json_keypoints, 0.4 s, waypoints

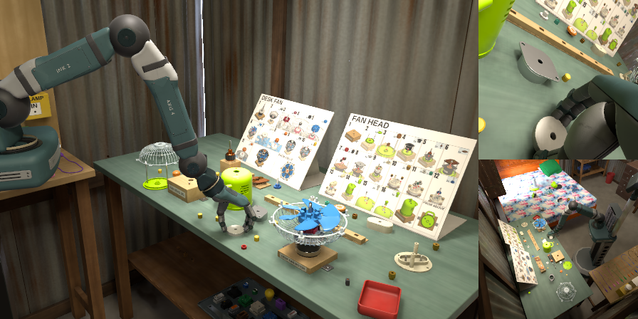R 615 -66 15, 1 0 -100, 99 -14 1, 44, tips 15 16 124, 21 75 125, 4 76 125. Base. Camera 320 -1132 615, 26 91 -33, 96 -28 0
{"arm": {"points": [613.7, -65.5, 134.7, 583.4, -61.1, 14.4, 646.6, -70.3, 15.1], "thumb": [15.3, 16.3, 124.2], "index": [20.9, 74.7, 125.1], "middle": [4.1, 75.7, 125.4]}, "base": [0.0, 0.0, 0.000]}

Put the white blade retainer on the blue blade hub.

{"arm": {"points": [615.7, -67.4, 156.6, 592.9, -64.2, 36.3, 641.4, -71.3, 36.9], "thumb": [16.3, 26.6, 123.0], "index": [20.4, 68.2, 124.1], "middle": [4.3, 71.2, 124.6]}}
